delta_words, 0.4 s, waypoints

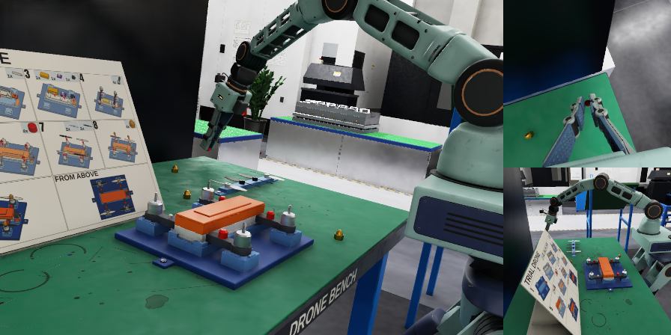R -94 226 1330, -32 92 23, 58 0 81, 13. Base. Camera 287, 3 21 98, 99 -13 0

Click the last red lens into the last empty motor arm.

R up 13 near 146 ccw 1 close 5 B500500500
